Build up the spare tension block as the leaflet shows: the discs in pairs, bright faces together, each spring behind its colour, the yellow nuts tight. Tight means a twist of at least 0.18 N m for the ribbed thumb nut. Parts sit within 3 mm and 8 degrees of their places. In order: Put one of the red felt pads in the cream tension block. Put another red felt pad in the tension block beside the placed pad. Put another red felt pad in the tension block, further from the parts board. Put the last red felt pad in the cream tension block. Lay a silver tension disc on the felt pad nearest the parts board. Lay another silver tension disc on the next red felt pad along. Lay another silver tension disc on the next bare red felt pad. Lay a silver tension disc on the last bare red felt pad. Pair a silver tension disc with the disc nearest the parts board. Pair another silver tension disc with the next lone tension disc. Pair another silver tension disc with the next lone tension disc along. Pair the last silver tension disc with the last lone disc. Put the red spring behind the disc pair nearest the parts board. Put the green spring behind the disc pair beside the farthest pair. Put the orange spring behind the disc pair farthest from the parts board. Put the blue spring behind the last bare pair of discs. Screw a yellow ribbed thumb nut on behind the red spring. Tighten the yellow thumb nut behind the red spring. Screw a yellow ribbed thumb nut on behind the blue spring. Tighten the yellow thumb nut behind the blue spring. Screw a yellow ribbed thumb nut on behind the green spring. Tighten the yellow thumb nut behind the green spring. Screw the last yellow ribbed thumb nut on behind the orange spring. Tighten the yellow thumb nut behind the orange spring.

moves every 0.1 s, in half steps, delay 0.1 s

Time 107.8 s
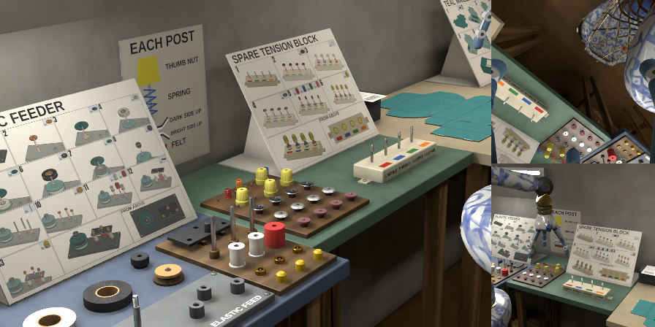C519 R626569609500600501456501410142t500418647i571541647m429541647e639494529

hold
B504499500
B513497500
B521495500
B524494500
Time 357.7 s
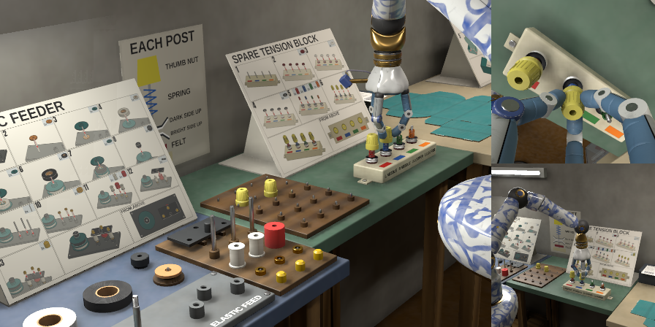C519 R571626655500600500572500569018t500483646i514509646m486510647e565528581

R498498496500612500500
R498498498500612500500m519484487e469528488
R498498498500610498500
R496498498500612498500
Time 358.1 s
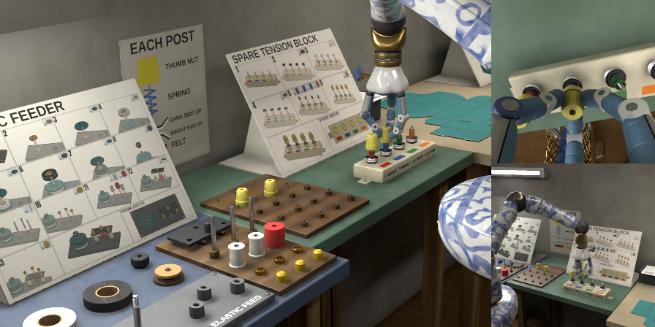C519 R571626654500600500600500493018t500482646i514508646m487510647e559533579

R496498500500612500500
R498496500502610500500e477530491
R498496500502610500500
R498496500500604500500
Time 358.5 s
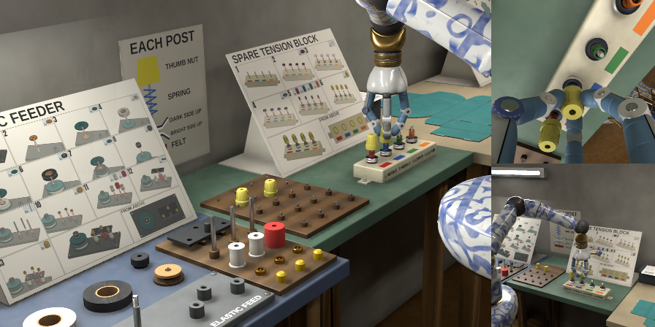C519 R571626654500600500562500421018t500482646i514508646m487509647e554539578

R498496500500564500500i481489488m518484487
R498498502500524500500
hold
hold
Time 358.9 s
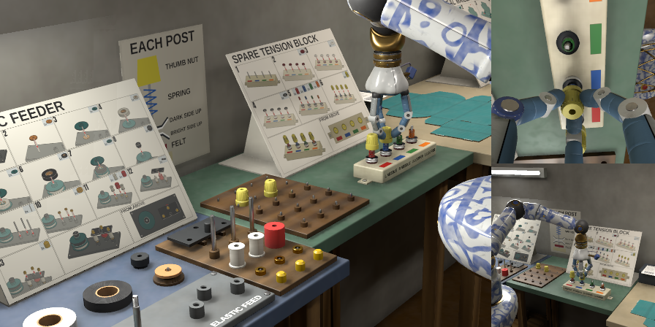C519 R570626654500600500526500403018t500482646i514508646m487509647e553541578

R500496500500502500500t500512495i485491492m514488491
Rt500504499i495497498m505496498
R500496502500496500500t500499500i501500500m500501500
R500496502500484500500i501501500m499501500
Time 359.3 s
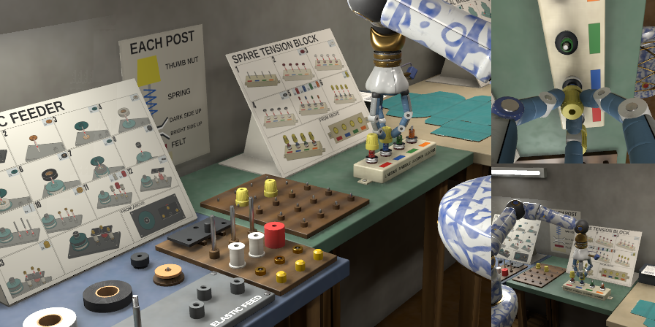C519 R570626654500600500525500403019t500481647i515509646m486509647e553541578

R500498500500448500500t500498499i501501499m499500499e506490501
R500500500500410500500t500498499i501500499m498500499
R500500500500392500500t500495500i504501499m495502499
R500498500500390500500i505501500m495503500e520474504
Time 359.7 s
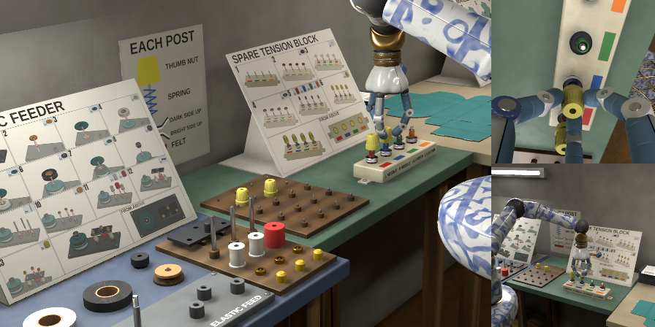C519 R570625654500600500567500426024t500479646i517511646m484510647e556537579

R500498498500388500500m496502500
R500500498500390500500t500499500
R502500500498390500500e523474509
R500500500498390500500
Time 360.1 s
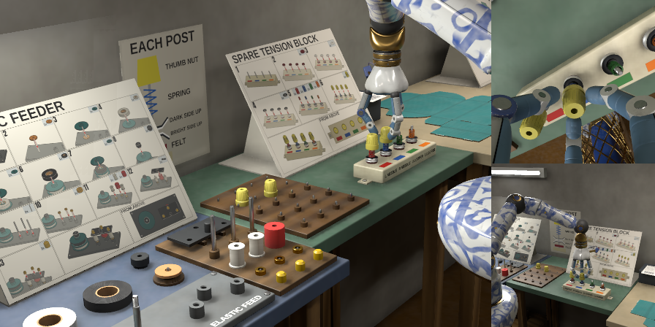C519 R570625654500600500600500500032t500476646i521512646m480512647e561531580

R500500500500390502500
R500500498500390502500e525476507
R502498498500390500500
R500500500498390500500
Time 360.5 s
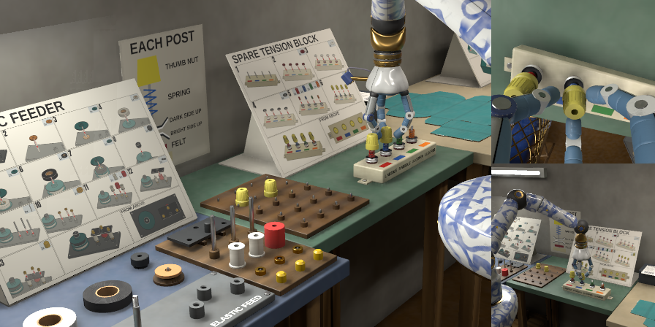C519 R570626654500600500567500574033t500476646i521512646m479512647e567526581

R500500500498388500500
R500500500500390500500
R500498500500390502500e529482509
R502498500498388502500
